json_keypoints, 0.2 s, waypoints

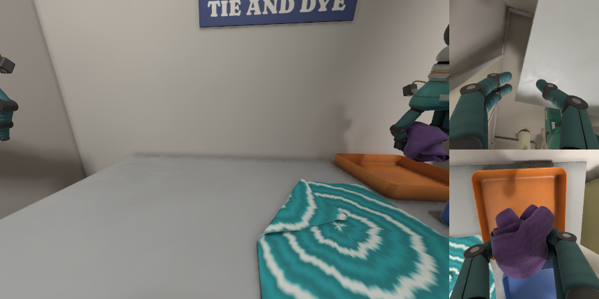R 604 -423 111, 20 -8 -98, -1 -100 8, 19, tips 0 -23 145, 12 14 146, -12 12 146. L 402 447 161, -1 0 -100, 19 -98 -1, 40, tips 0 29 146, 12 -28 146, -12 -28 147. Base. Head 6 17. Camera 195 9 206, 95 10 -29, 10 -99 0
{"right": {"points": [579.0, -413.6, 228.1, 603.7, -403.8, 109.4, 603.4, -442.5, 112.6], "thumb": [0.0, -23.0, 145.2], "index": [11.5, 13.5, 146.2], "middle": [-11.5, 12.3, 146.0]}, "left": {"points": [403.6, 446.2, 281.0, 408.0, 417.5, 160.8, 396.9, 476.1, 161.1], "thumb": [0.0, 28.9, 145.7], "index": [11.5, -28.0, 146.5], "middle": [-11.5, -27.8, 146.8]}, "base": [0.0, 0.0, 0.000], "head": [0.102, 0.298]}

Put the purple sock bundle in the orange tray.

{"right": {"points": [582.0, -413.3, 221.6, 606.6, -410.9, 103.5, 606.5, -434.8, 105.5], "thumb": [0.0, -12.8, 142.2], "index": [11.5, 5.5, 144.1], "middle": [-11.5, 5.2, 144.0]}, "left": {"points": [403.7, 446.0, 281.0, 408.2, 417.1, 160.8, 397.1, 475.9, 161.2], "thumb": [0.0, 29.0, 145.7], "index": [11.5, -27.6, 146.4], "middle": [-11.5, -28.2, 147.0]}, "base": [-0.1, 0.0, 0.000]}
